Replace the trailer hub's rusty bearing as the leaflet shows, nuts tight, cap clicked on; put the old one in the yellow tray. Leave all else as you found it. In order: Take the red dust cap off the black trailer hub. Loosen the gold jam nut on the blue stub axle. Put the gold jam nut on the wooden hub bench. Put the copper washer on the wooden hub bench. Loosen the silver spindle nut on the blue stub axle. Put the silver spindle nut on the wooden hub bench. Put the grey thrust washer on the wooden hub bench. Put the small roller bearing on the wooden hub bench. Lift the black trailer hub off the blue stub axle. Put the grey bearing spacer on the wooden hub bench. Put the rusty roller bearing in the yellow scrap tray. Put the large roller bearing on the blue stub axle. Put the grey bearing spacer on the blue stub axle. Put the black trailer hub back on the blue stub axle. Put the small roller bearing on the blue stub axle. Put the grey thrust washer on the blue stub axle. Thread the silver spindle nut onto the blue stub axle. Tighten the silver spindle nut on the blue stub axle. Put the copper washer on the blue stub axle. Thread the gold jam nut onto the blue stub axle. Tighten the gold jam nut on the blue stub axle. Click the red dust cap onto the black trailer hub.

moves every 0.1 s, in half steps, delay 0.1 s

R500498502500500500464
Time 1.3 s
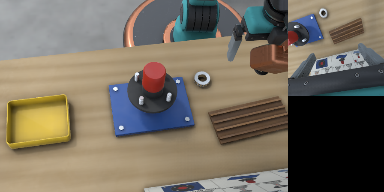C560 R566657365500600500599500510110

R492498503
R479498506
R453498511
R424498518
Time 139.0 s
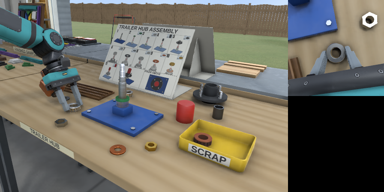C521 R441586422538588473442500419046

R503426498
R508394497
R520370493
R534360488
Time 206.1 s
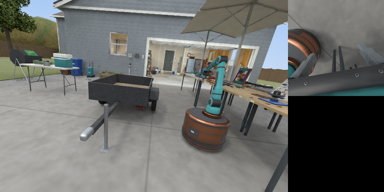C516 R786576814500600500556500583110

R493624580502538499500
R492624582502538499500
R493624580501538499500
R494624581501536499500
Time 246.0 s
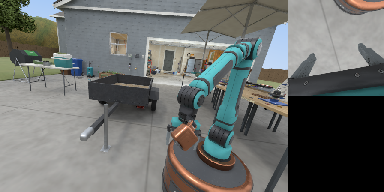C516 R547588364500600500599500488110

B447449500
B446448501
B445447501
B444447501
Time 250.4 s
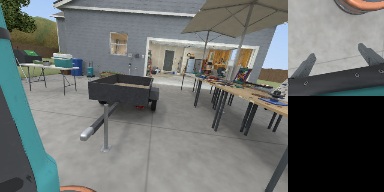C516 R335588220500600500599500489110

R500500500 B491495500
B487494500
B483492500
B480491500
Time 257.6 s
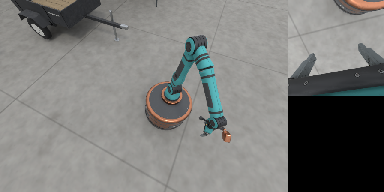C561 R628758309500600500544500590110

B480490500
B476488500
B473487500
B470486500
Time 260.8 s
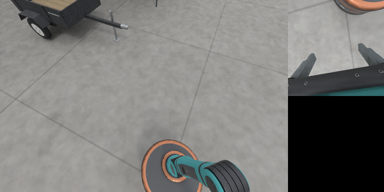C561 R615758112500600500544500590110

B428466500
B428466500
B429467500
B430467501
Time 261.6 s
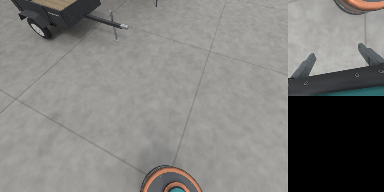C561 R612758048500600500544500590110

B437470500
B439471500
B441472500
B443473500
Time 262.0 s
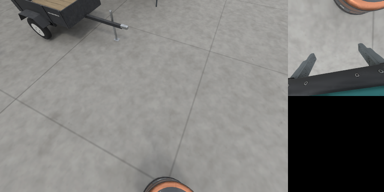C561 R610758020500600500544500590110

B445474500
B447475500
B450476500
B452477500
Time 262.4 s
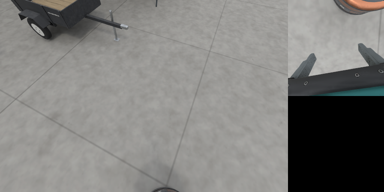C561 R609758000500600500544500590110

B455479500
B457480500
B460481500
B463483500
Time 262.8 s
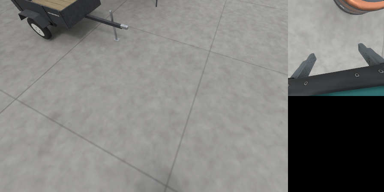C561 R607758000500600500544500590110

B466484500
B469486500
B472487500
B475488500
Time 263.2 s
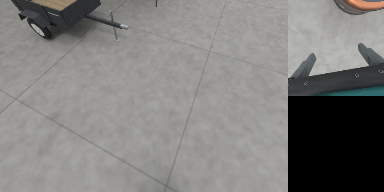C561 R606758000500600500544500590110

B479489500
B482491500
B485493500
B488495500
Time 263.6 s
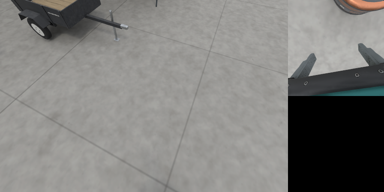C561 R606758000500600500544500590110

B492496500
B495498500
hold
hold
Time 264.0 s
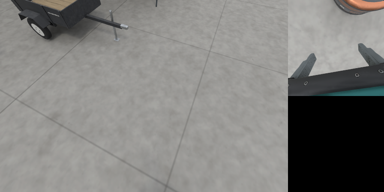C561 R606758000500600500544500590110

hold
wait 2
B498499500
B494498500
B489496500
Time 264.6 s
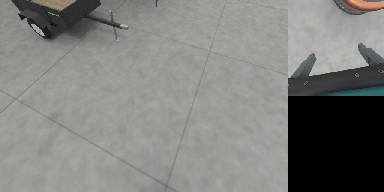C561 R606758000500600500544500590110

B484494500
B478492500
B473490500
B468488499
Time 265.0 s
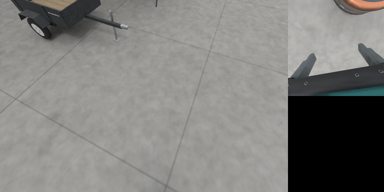C561 R605758000500600500544500590110

B463486499
B458484499
B454483500
B450482500
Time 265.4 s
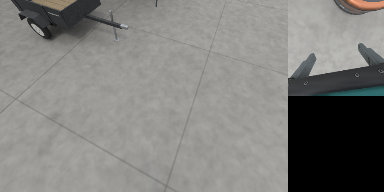C561 R602758000500600500544500590110

B446480499
B442478499
B438477499
B435477500
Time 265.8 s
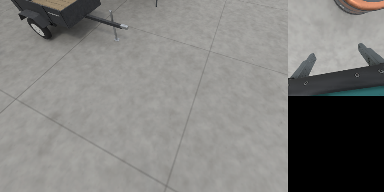C561 R599758000500600500544500590110

B433476499
B432475499
B430473499
B428473499
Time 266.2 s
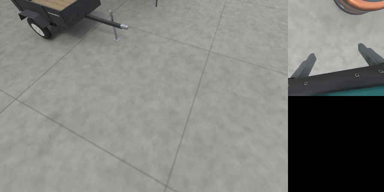C561 R594758000500600500544500590110

B426473499
B426473499
B426472499
B426472499
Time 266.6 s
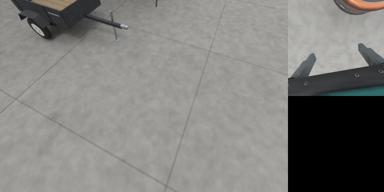C561 R589758000500600500544500590110

B427473500
B428474500
B429474499
B431474499
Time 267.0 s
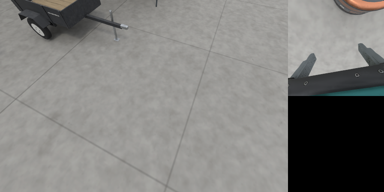C561 R584758000500600500545500590110

B433475499
B436477499
B439478499
B442479499
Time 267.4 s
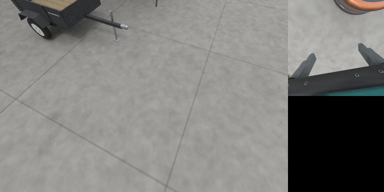C561 R579758000500600500545500589110

B445479500
B449481500
B454483499
B458485499
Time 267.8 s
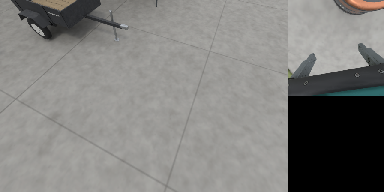C561 R575758000500600500545500589110

B463486500
B468488500
B473490499
B478492499
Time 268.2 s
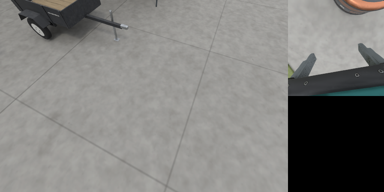C561 R572758000500600500545500589110

B483493500
B488495500
hold
B497499500
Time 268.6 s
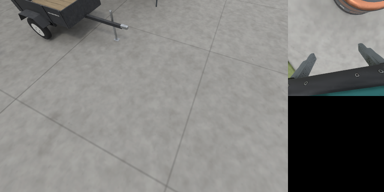C561 R570758000500600500545500589110

B495498500
B490496500
B484494500
B479492500
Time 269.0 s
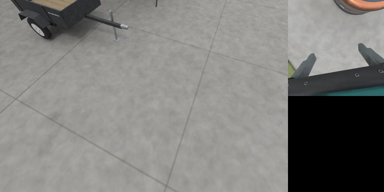C561 R570758000500600500545500589110

B473490500
B468488500
B463486500
B459484500
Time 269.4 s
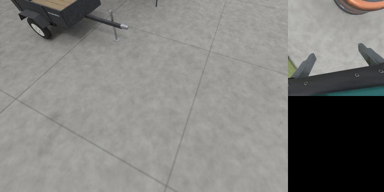C561 R568758000500600500545500589110

B455482500
B450481500
B446479500
B442478500
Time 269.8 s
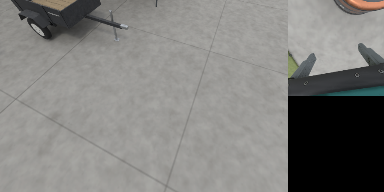C561 R565758000500600500545500589110

B439477499
B436476499
B434474500
B432473500
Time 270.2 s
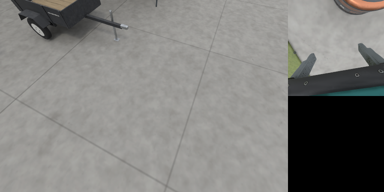C561 R561758000500600500545500589110

B430473500
B428472500
B427472500
B426472499
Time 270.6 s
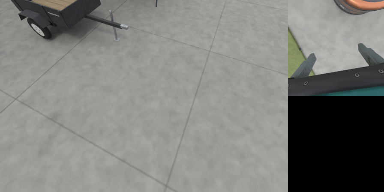C561 R557758000500600500545500589110

B426472499
B427471500
B427471500
B428472500
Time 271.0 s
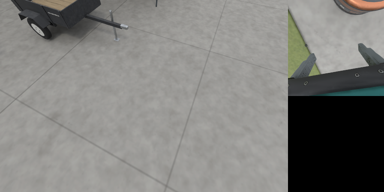C561 R551758000500600500546500589110

B429473499
B431474499
B433475500
B436475500
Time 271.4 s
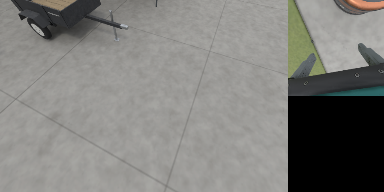C561 R547758000500600500546500589110

B439476500
B442477500
B446479500
B450481499
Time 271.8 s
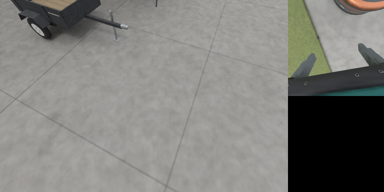C561 R542758000500600500546500589110

B454482499
B458484500
B463486500
B467488500
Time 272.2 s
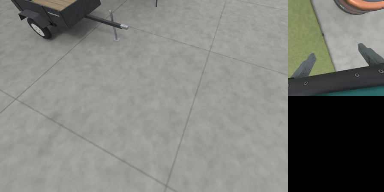C561 R539758000500600500546500589110

B472489500
B478491500
B484493500
B489496500
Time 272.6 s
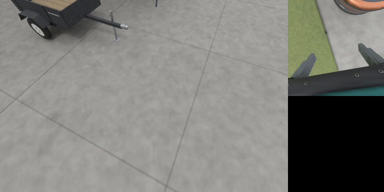C561 R537758000500600501546500589110

B494498500
hold
hold
hold
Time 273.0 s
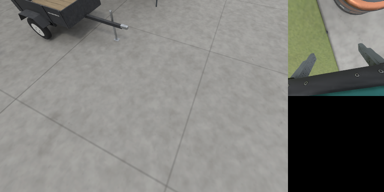C561 R536758000500600500546500589110

hold
E502502
E518519
E546549
E580585
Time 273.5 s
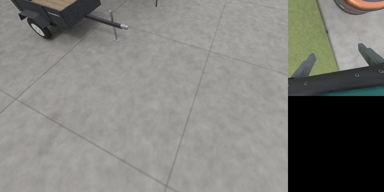C561 R537758000500600500546500589110

E608615
E623631
E623631
E608615
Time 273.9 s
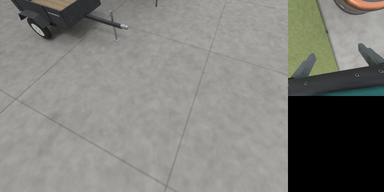C561 R537758000500600500546500589110

E578583
hold
hold
hold
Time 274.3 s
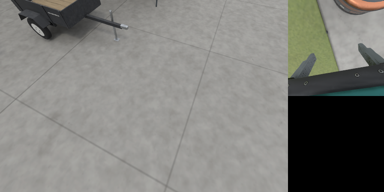C561 R537758000500600500546500589110

hold
hold
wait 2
R498514496500494500460
R499534489499486498460
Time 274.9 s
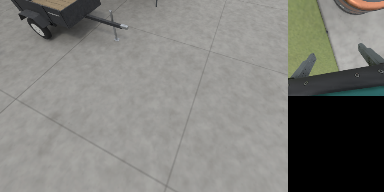C561 R537758000500600500546500589110

R497570477499480498460
R497600466499476498473
R495622459500472500500
R495634457500470500500
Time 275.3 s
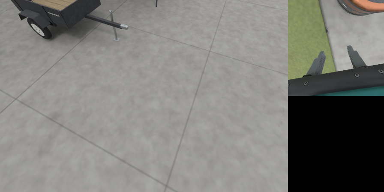C561 R537767000500600500538500593057

R494638455498468501500
R495640456498466501500
R494640454498464501500
R494640454500462500500
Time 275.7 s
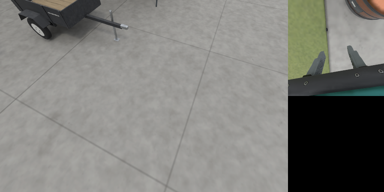C561 R536789000500600500521500598057

R495640454500460500500
R495640454500458500500
R496640454498458498500
R494638454498456498500
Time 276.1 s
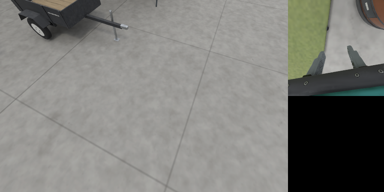C561 R535812000500600501499499600057

R495638456498456500500
R496638455498456500500
R496640456498456500500
R497640456498456500500
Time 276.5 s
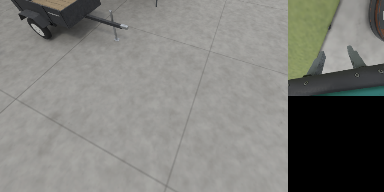C561 R534835000500600501475499597057

R495640456498456499500
R496642462498456499500
R495642467498456499500
R497644476498458499500
